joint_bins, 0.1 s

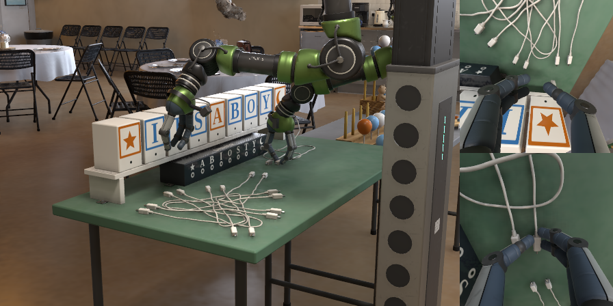R joints -22 -19 92 -14 -35 -151, 351 -114 822, -4 8 -100, -100 -6 3, 6, tips 0 -12 144, 12 10 146, -12 12 146. L joints 16 -16 111 -36 -73 -97, 406 371 961, 25 0 -97, 0 100 0, 21, tips 0 20 145, 12 -18 146, -12 -18 146. Torso joints 812. Base. Camera -579 1659 1328, 52 -82 -24, -85 -53 -1

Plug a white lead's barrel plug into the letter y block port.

128 125 139 130 120 125 0 128 128 128 128 128 128 128 127 128 128 128 128 128 128 128 43 128 128 128 128 128 128 128 128 128 128 128 128 128
